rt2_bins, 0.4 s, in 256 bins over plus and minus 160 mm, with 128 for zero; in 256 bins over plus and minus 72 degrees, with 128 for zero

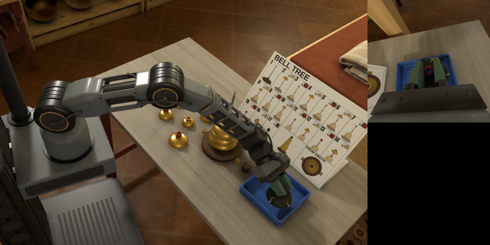R 629 -389 838, 22 -84 -50, -97 -26 0, 21. Base. Camera 54 -736 1734, 33 58 -74, 91 -41 8

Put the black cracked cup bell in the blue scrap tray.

0 127 129 100 128 128 128 222 128 128 128
